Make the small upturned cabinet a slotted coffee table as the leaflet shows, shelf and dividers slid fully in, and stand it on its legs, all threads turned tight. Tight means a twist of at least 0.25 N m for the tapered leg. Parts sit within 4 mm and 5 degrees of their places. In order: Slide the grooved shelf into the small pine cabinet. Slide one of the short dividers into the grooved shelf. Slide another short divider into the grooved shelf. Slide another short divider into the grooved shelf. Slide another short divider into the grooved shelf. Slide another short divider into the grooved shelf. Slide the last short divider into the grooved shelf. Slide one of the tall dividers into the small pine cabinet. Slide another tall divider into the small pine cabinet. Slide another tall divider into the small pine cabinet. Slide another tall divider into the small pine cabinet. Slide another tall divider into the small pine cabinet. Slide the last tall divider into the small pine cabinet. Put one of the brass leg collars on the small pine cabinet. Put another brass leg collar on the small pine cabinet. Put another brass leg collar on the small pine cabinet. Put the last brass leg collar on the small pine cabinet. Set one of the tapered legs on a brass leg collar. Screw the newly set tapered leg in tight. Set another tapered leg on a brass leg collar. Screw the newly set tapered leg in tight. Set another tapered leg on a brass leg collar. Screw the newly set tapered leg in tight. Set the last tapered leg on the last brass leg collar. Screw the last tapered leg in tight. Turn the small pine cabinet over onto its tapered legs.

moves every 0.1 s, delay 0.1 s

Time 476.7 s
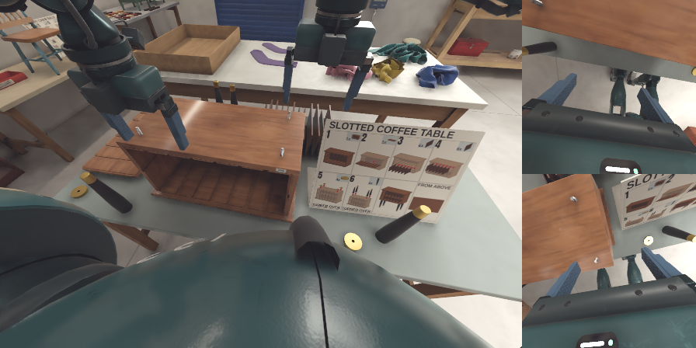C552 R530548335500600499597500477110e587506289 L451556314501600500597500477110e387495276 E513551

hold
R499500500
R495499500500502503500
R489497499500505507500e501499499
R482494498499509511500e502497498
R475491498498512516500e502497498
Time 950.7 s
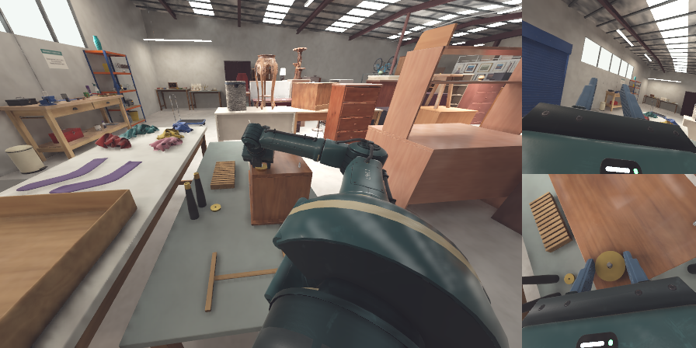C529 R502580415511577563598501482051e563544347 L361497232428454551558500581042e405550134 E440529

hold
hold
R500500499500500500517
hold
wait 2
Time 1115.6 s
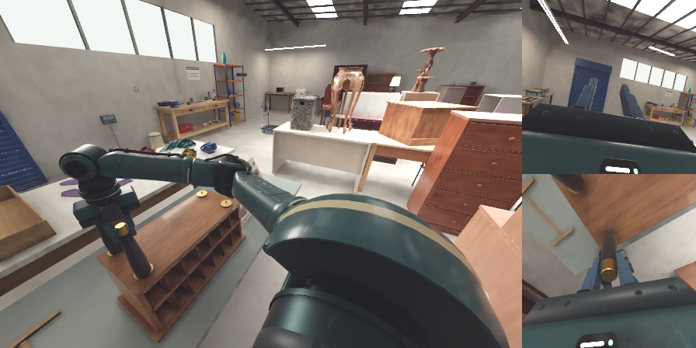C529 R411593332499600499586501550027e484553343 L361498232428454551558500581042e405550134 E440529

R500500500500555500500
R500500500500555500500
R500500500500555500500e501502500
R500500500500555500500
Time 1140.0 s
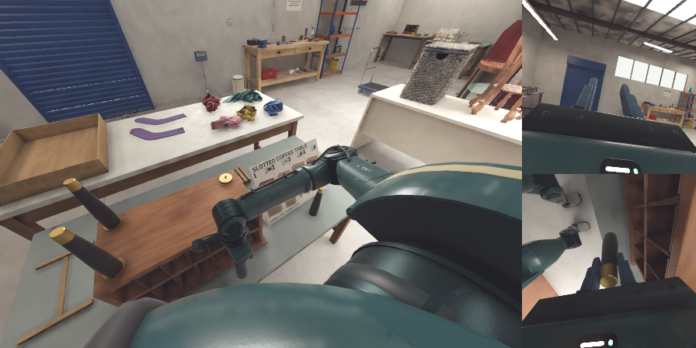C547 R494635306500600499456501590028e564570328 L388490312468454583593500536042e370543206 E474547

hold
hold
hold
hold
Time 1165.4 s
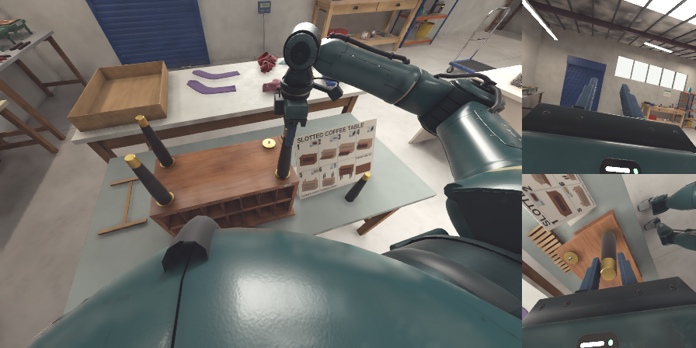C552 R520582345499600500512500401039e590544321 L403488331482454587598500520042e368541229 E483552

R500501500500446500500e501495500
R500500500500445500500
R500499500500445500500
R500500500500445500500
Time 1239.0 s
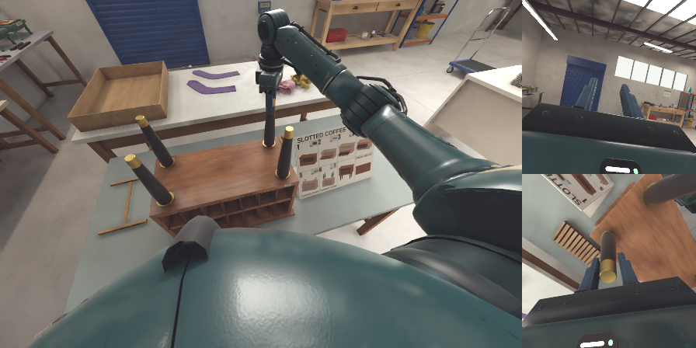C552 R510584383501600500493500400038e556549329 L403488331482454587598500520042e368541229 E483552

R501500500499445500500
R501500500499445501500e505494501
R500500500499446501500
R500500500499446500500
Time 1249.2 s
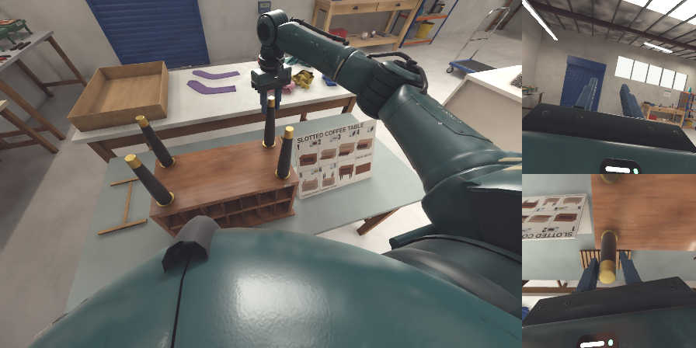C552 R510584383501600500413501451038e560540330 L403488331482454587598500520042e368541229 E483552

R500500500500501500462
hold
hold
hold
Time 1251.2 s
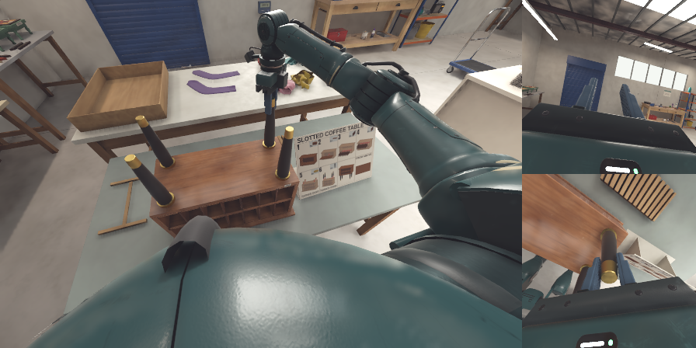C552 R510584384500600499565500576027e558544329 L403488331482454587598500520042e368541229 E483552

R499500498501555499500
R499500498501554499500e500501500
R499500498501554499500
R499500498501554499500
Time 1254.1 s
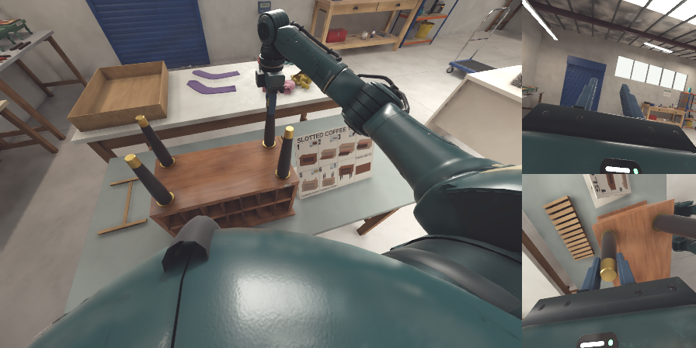C552 R510584384501600500519500402027e556549329 L403488331482454587598500520042e369541229 E483552

R501501500499481500525
R501501500499461500500
R500500500499452500500
R499499500499451500500
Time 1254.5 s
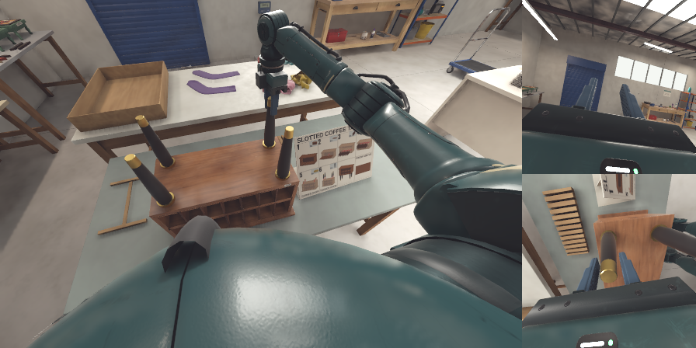C552 R510584384501600500554500416045e557548329 L403488331482454587598500520042e368541229 E483552

R499500500499452501500
R500500500499456501500
R500499500500472500500
R500499500500490500500
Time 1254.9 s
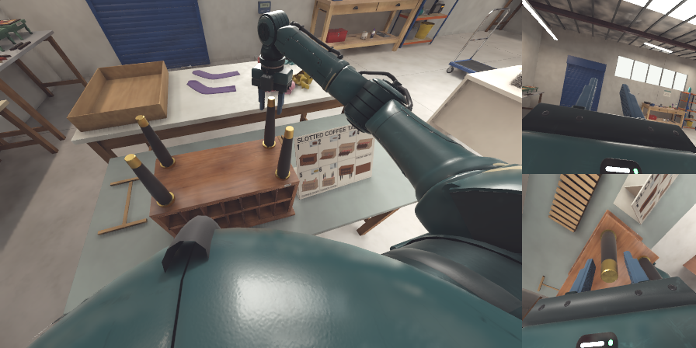C552 R510584384501600500595499468052e557547329 L403488331482454587598500520042e368541229 E483552

hold
hold
R502499507
R504498515
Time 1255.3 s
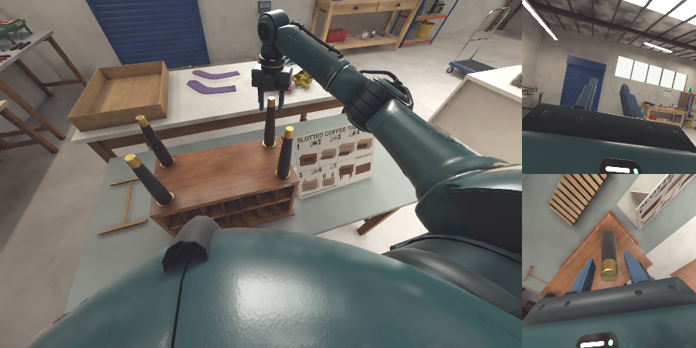C552 R510584384501600500596499471052e557547329 L403488331482454587598500520042e368541229 E483552

R505496521
R506496523
R505496520
R505497514
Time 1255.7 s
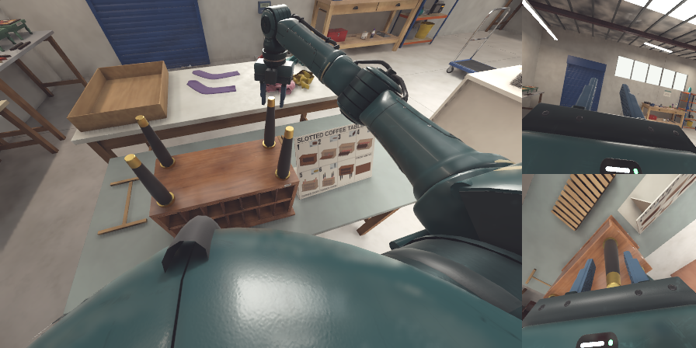C552 R513583393500600499596499471052e548540329 L403488331482454587598500520042e368541229 E483552

R503498507
R501500502
hold
hold
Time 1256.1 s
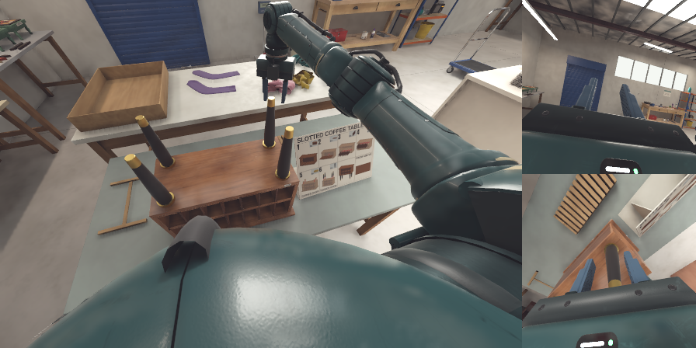C552 R514582395501600500596499471052e546539329 L403488331482454587598500520042e368541229 E483552

hold
B500500499
B499498489
B498496472
B497493458
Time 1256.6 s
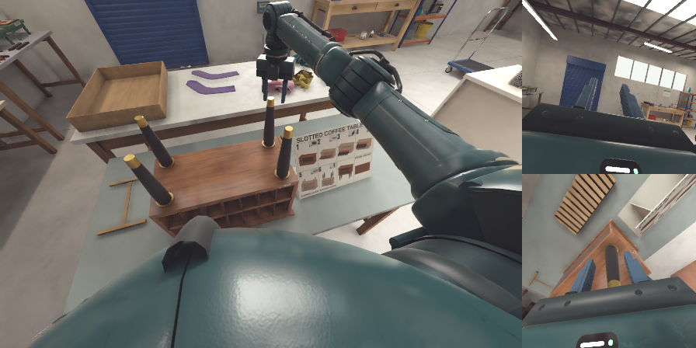C552 R514582395501600500596499471052e549539329 L403488331482454587598500520042e369541231 E483552

B496493455
B497494464
B498497481
hold
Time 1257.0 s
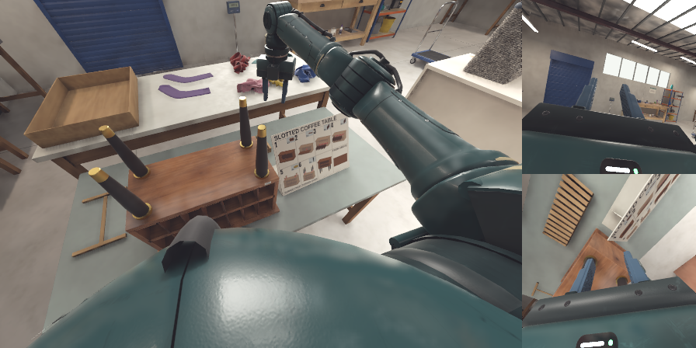C552 R514582396500600500596500471052e546539329 L403488331482454587598500520042e368541230 E483552

hold
hold
hold
R503501496502497498500 L509509500499499503510
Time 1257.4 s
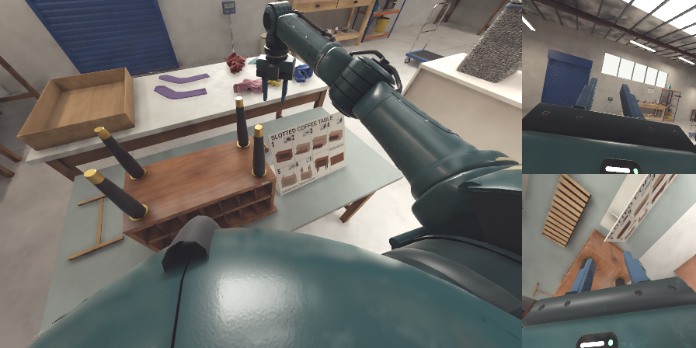C552 R514582395501600500596499471052e546539329 L403488331482454587598500520042e369541229 E483552

R506502490505494496500 L518520501497498506500
R511504485508491495500 L528530501495498509500
R513504481510489494500 L535535501495498512500
R513505479510488492500 L538540502495497513500
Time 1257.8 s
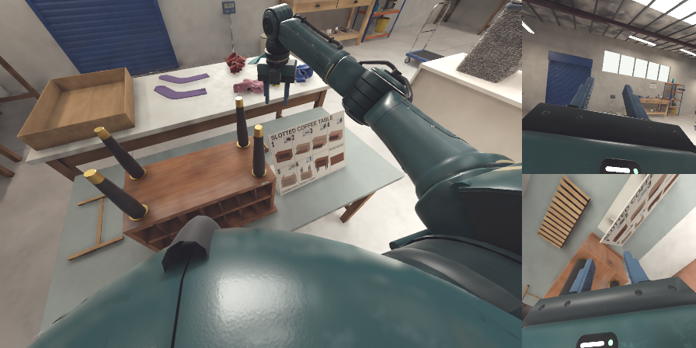C552 R517583391506599510598496481052e562547329 L412498331485457589597511522052e369545233 E483552

R513505478510487492500 L538541502494496513500e507514523
R513504478510487492500 L539542502494497513500e510515525
R513503478511487492500 L539541501494497513500e512517526
R513504479510487492500 L538541501494497513500e515519527
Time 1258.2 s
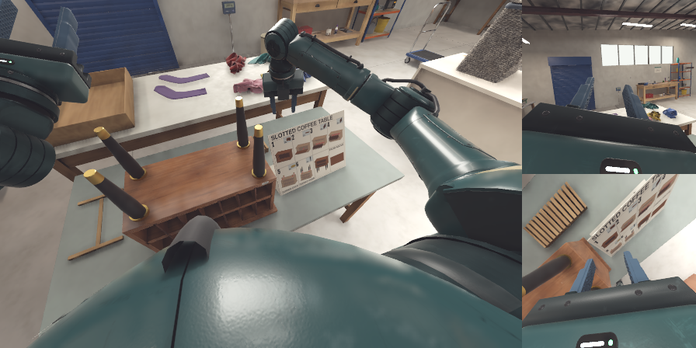C552 R522585381515595528599485498052e576551325 L428516332488462592591532525052e374552244 E483552

R512504479510487492500 L538541501494497513500e517520528
R512503479510487492500 L538543501493497513500e520522527
R512503479511487492500 L536544500493496514500e521522525
R512503479511487492500 L531545497494496515500e519522518
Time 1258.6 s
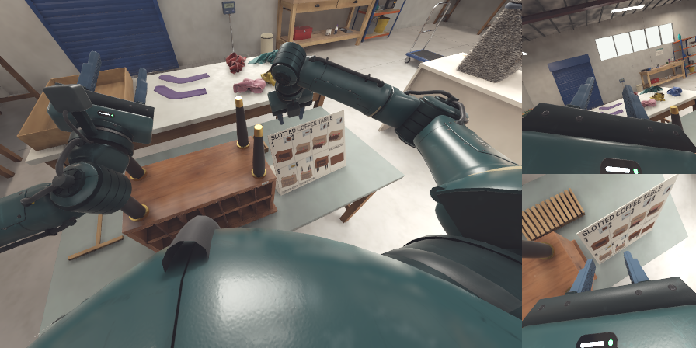C552 R528586372519587546595472514052e588553320 L445534333490469595582552526052e382561255 E483552

R511503479510487492500 L527549493493496515500e516522512
R508504480510487493500 L519551490493496515500e512521503
R506505480511487492500 L512553487492496516500e508519496
R503507481511488492500 L503553483492496516500e502515489
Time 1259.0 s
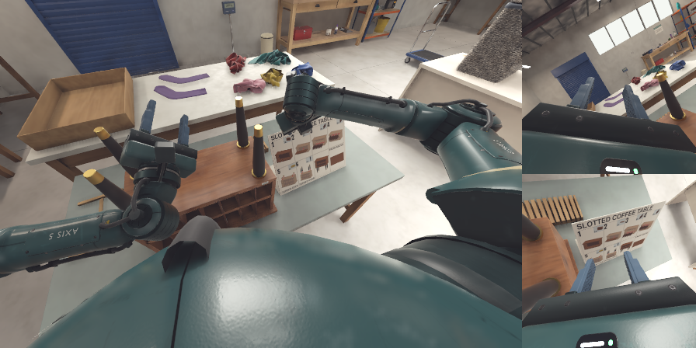C552 R532588363517575564587458527052e597553315 L455556329490476597566572524052e388571257 E483552

R499508483510488492500 L496552480493497515500e498512484
R495510484511487492500 L489550478493497514500e493509479
R492512485511487492500 L483548477493496514500e491506476
R490513486511487492500 L480547476494496514500e490504475
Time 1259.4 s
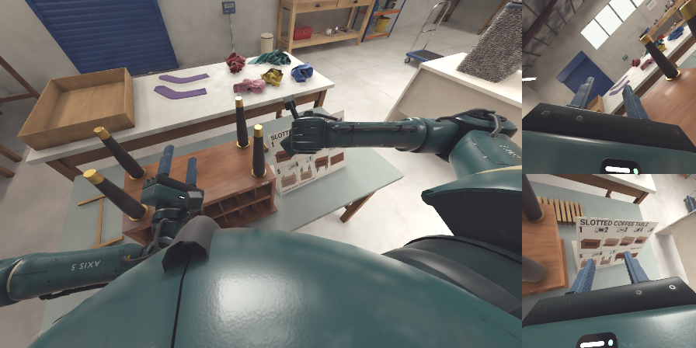C552 R531591355512561578574443534052e599556313 L452578320489485598546587518052e385575249 E483552

R487514486511487492500 L478546476494497513500e491502475
R484515486511487493500 L477546475494497513500e492502476
R483515487511487493500 L478544475494497513500e494502479
R484515487511487492500 L478544475494496512500e496503482
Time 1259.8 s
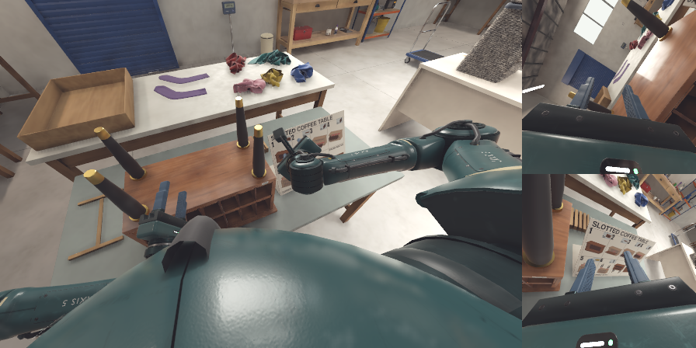C552 R525598349502547588560429536052e597561312 L443598310487491599527596512052e382576238 E483552

R484516486511487492500 L478545475493496512500e498504484
R483516486511487492500 L478544476494497513500e500505486
R483516486511488492500 L479540478494497512500e501505488
R483515486511487492500 L484531483495497509500
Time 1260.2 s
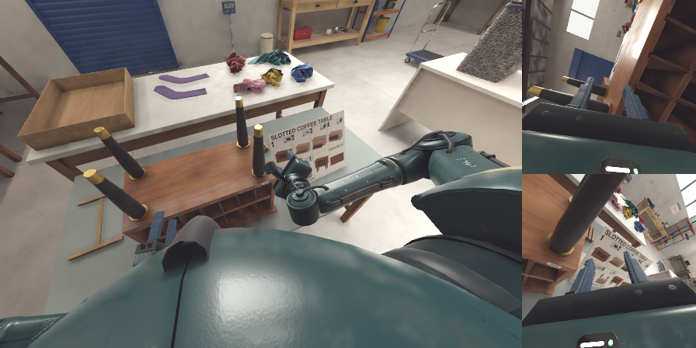C552 R518604343489532594543416534052e592567313 L433617299483497598507600504052e381577232 E483552

R483516486511487492500 L490521489497498506500
R483516486511487493500 L495511495
R483516485510487493500 L498504498
R483515485510487492500
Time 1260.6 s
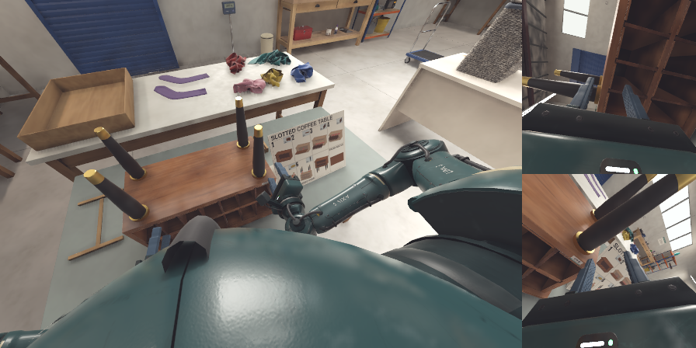C552 R510612336473518595527407526052e587572312 L429625295481499598500600501052e382579230 E483552

R483516485511487492500e492514495
R482517484511487492500e493514494
R483516484511487492500
R484515485510488493500e492511496
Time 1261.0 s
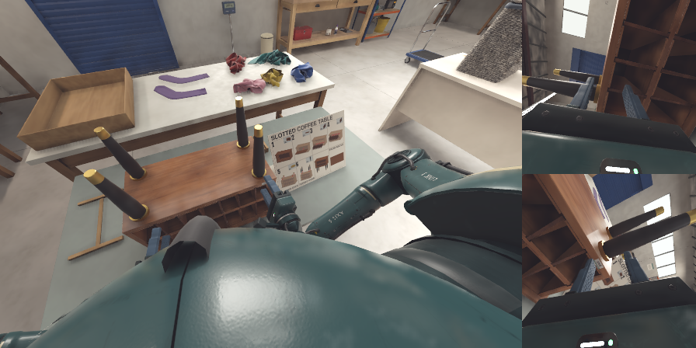C552 R503619330457507590512402513052e583578311 L429625295481500598500600500052e382579230 E483552

R485515485509489493500e496512494
R488511489507491495500e497508495
R492507493505494496500
R496504496503497498500
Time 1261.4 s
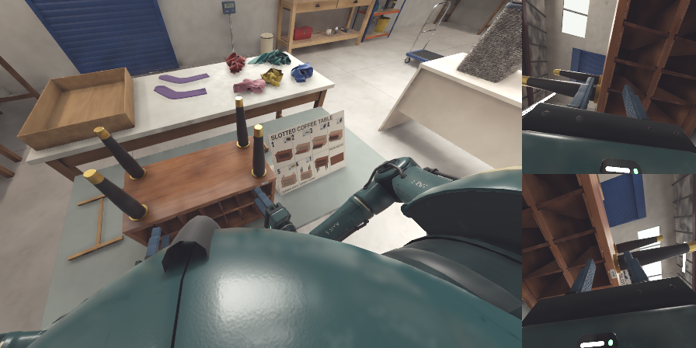C552 R497624324444501583501400502052e581581309 L429625295481500598500600500052e382579230 E483552

hold
hold
R500500500
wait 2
R494501509500499499500 L498499510
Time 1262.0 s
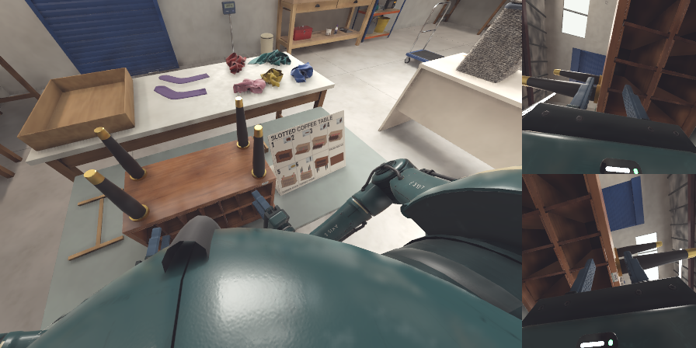C552 R496625323443500582500400500052e581582309 L429625295481500598500600500052e382579230 E483552

R489502517 L496498521499500501500
R485501523 L495499528
R482501525 L494500530
R481501526e485496509 L493499531e501497515
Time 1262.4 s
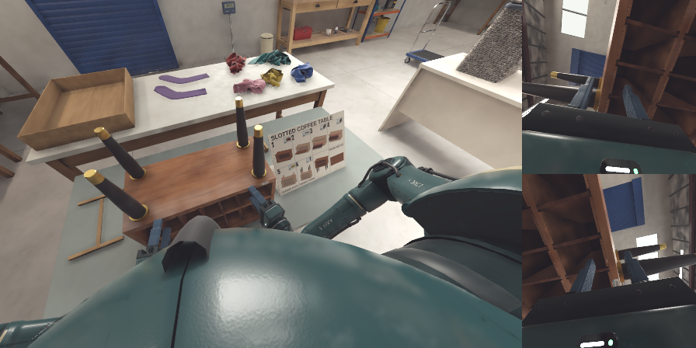C552 R491626331442500581500400500052e577581311 L428625304481500598499600500052e382578234 E483552

R482500526e485495509 L493500531e502497516
R484500522e488496507 L495500527e502498513
R487500517 L496500521
R491500512 L497500515
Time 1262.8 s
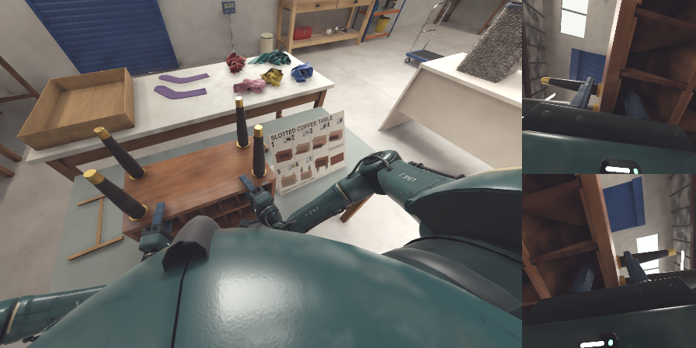C552 R484626341442500581500400500052e572579314 L425624316481500598500600500052e383576240 E483552

R494500508 L498500510
R497499505 L499500505
hold
R500500500
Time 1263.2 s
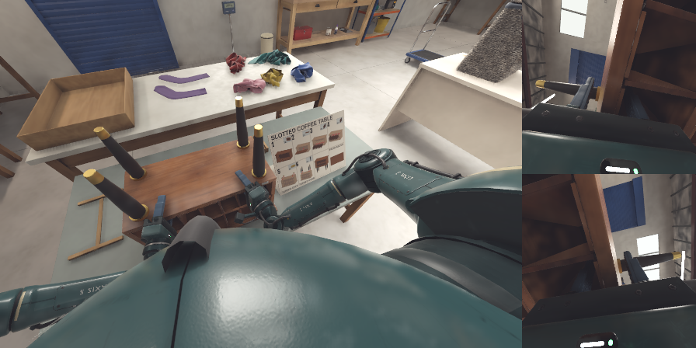C552 R481625345442500581500400500052e570579314 L424624320481500598500600500052e383576241 E483552

R500501499500500500460 L500500500500500500460
R500500500500500500460 L500500500500500500460
R500500500500500500460 L500500500500500500460
R500500500500500500460 L500500500500500500461
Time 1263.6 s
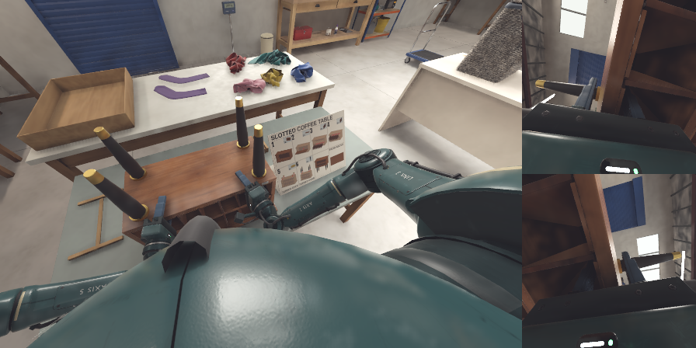C552 R481625345442500581500400500037e570579314 L424624320481500598500600500034e383576241 E483552

hold
hold
hold
R500501500500500500500
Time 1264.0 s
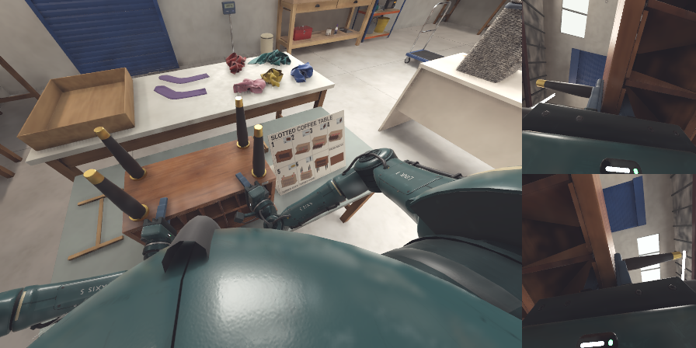C552 R481625345442501581500400501020e571579315 L424624320481500598501600501020e383576241 E483552

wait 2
R498497503499500499500 L499497504497500501500
R497493505497500498500 L497493506496500500500
R497490499495501498500 L496490502494501499500
R497489488495503498500 L495489494494502499500
R499489478495504498500e498499500 L495489485494503499500
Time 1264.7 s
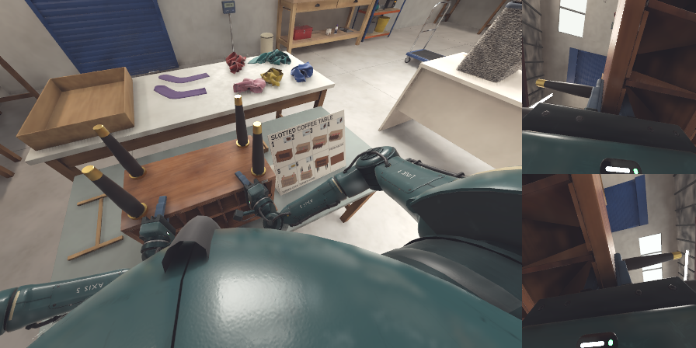C552 R481624344443504582499400503020e571579313 L423622320482502598502600498020e381573238 E483552

R499488475494503497500 L496487482493503499500
R499485477494502497500 L497487482492502499500
R500486477494503498500 L497485483493502499500
R499485477493503497500 L496485484492503499500
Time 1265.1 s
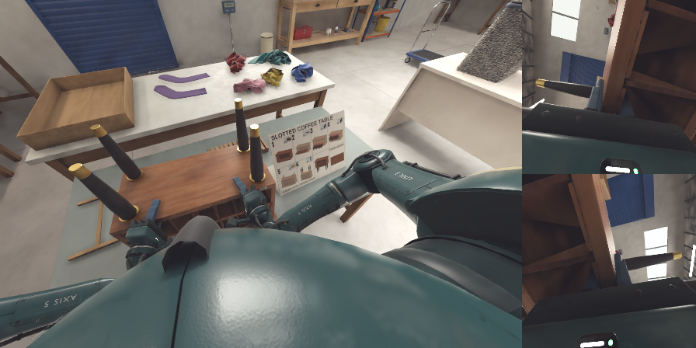C552 R480621334448511585496401510020e570580313 L422619314488510599504599491020e376566231 E483552

R499485476492504497500 L495485484491503499500
R499485476492504497500e492503500 L495485484491503499500
R499486476492503498500e490503500 L495485484491503500500
R499486482492503498500 L495486489491503500500
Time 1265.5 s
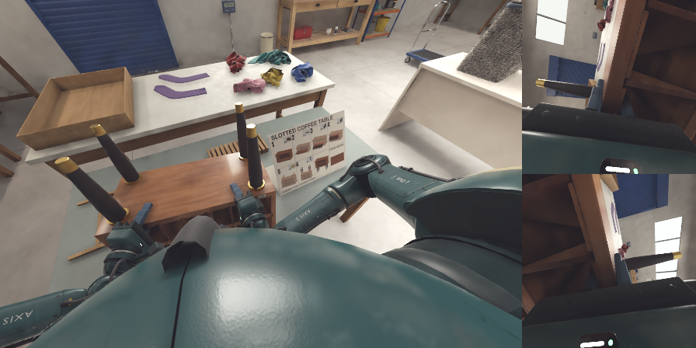C552 R480616325455522587494403522020e566583312 L420615309496521598506598479020e371557222 E483552

R500487487492503498500 L495487494490502500500
R500487492491502498500 L496487498490502500500
R500488495491502498500 L496488500490501500500
R500488496491502498500 L496488501490501500500
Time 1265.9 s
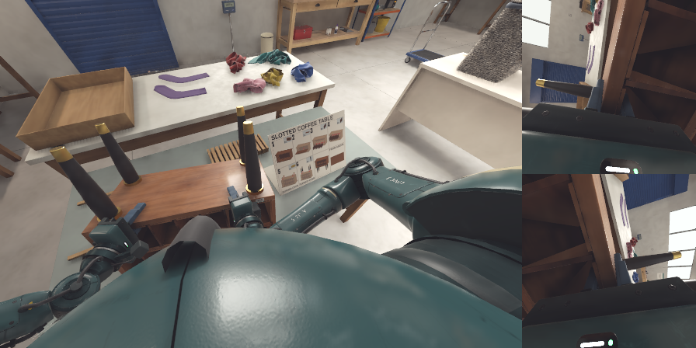C552 R479612321461534585493406534020e564583312 L418611308502533594508594467020e369550216 E483552

R500489496491502498500 L496488502490502500500
R499489500491502498500 L495489506489501500500
R499490507491501498500 L495490511490501500500
R498491516490500498500e505486509 L494491518489500500500e499489517
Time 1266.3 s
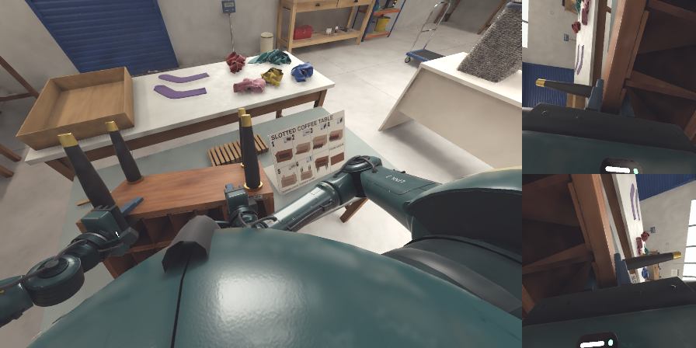C552 R478610322465547581492412547020e563582313 L417609311506546589509588453020e369545216 E483552

R497493524490499498500e507482511 L493493524489499500500e499488526
R496495529488499497500e507482511 L492494529487499500500
R495497532487499497500e506482511 L492496533486500500500
R495499534487499497500e504482510 L491498535486500499500
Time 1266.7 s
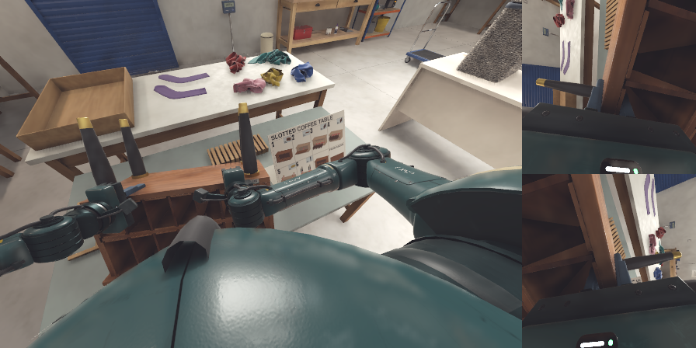C552 R476609334467561572490422562020e565575318 L415608324508560579511578439020e369540230 E483552

R495501532488499497500e501485508 L491499532487500500500
R497500519492499498500e500491505 L493498519492500501500
Re501497502 L496496505
L497495497500500502500
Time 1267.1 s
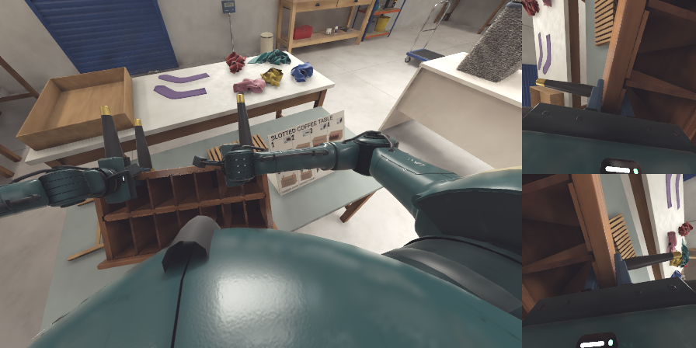C552 R474610345469572561488433573020e565572319 L413609335510572569513568427020e371533241 E483552

L497495497
hold
R500498500499499499500 L496496501498500501500
R498501513494499498500 L494499513494500501500e507491518
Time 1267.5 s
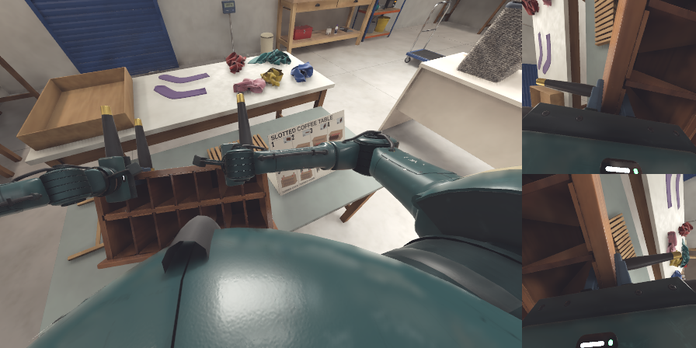C552 R474610346469572562488432573020e565572319 L413609335510572569513568428020e371533242 E483552

R496504527489499497500e494488507 L491502528488500500500e514490535
R494507533486499497500e490487507 L489504535486500500500e519493541
R494507532487499497500e486489506 L489505534487500500500e520503538
R495508529487499497500e482492505 L489506532487500500500
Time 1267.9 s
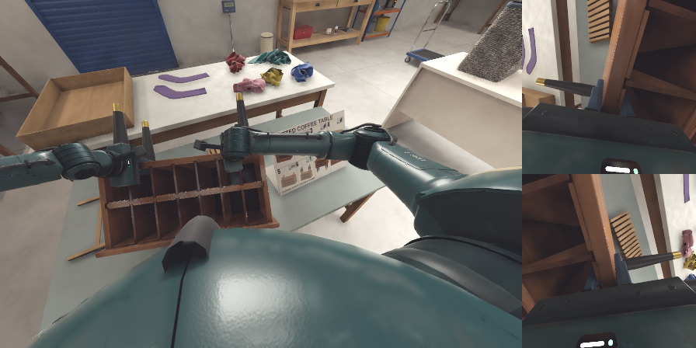C552 R471613358471583548486447583020e561567322 L411612347512583555515553417020e379532258 E483552

R495509528488498497500e479493504 L489506530488500500500
R495509525489498498500e478494503 L490505528489500500500
R497505523492499498500e477494502 L492502526492500500500
R499501520495499499500e479493502 L494497524496500501500
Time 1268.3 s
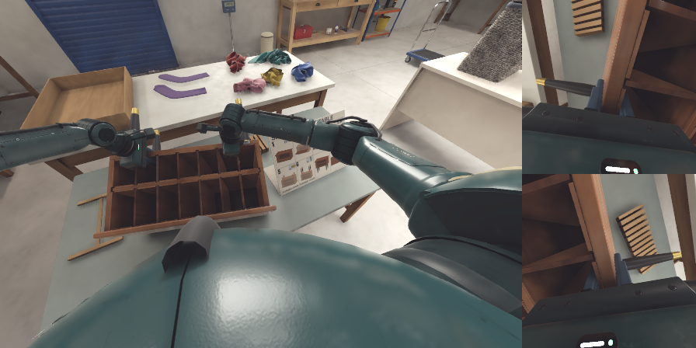C552 R469621370474592529485467593020e550566322 L409620359516592535516533407020e391540272 E483552

R499499517497499499500e479492502 L494495520497500502500
R499498515497498499500e479493500 L494494518497500502500
R500498511497498499500e479494500 L495494515497500502500
R502498500496498499500e488496500 L497495503497500502500
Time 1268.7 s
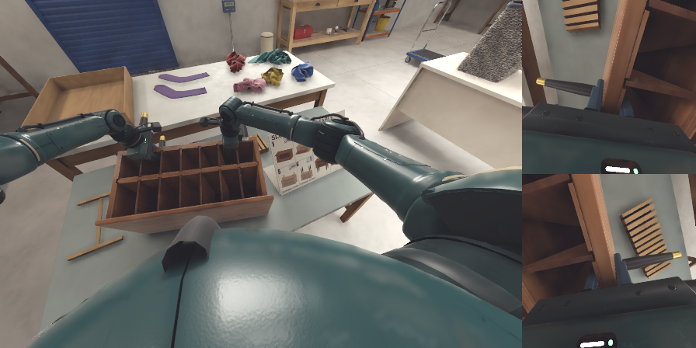C552 R468626377476595518484478596020e539564321 L408626366518595525517522404020e405549282 E483552

R505499487495498499500 L500496490496500501500
R507503473494498499500 L502499476494500501500
R509508463491498498500 L503505465491500500500
R509508460491498498500e516510499 L503505462492499500500
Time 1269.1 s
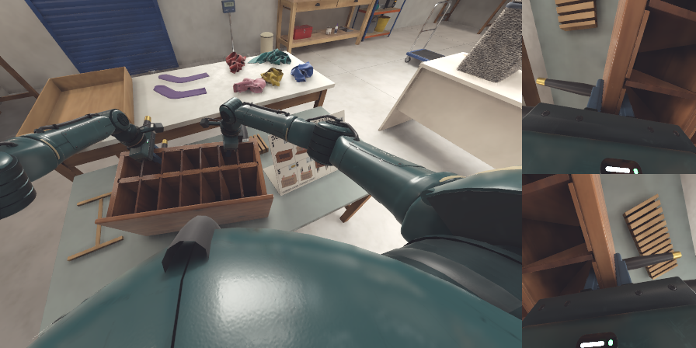C552 R469629373477597513485483597020e542567321 L408629362519596519517516403020e401549280 E483552

R509505462493498499500e516509500 L503502464493499500500
R508506468492498499500e510507499 L503503469493500500500
R507509474491498498500e502506498 L501506475492499500500
R505508485491498498500e495503498 L499505486492500500500
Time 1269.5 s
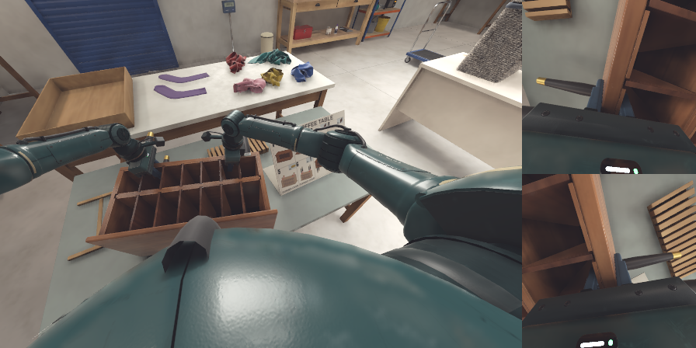C552 R471635360479598503484494599020e547571320 L411634349520598509517506402020e395549276 E483552

R504505493493498499500e490502499 L498503496493500500500
R503502500494498499500e487498499 L497499502495500501500
R502501502495498499500 L497498503496499501500
R502501500 L498498501
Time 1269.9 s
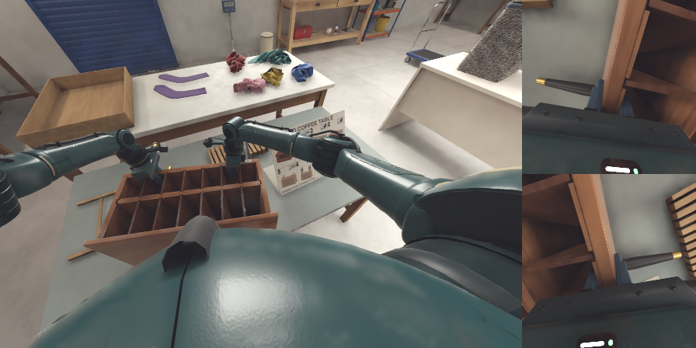C552 R471641358480598494485503599020e541572318 L411640348522598500516497401020e403554280 E483552

R503500497 L498497499
hold
hold
R501494499500500500500 L500494499500500500500
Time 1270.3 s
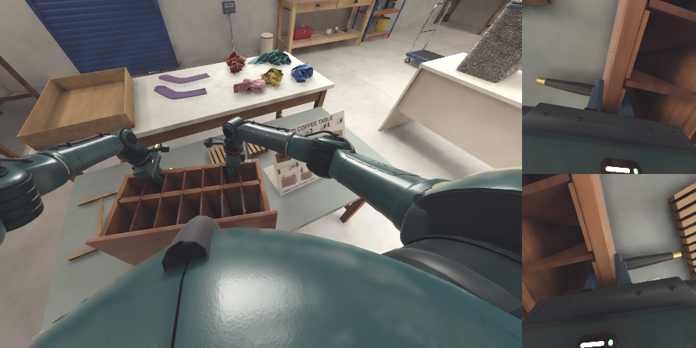C552 R471641359480598493485504599020e540572318 L410641349522598499517496402020e404555281 E483552

hold
hold
hold
R501493499 L500493499
hold
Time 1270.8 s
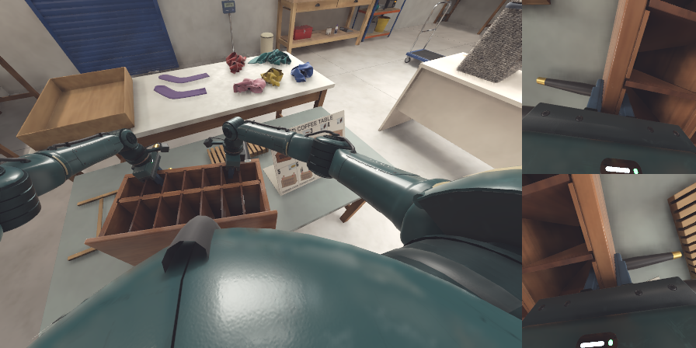C552 R471641359480598493485504599020e541572318 L410640348521598499517496402020e403555280 E483552

hold
hold
R501493499500500500532 L500493499500500500532
R501499499 L501498499
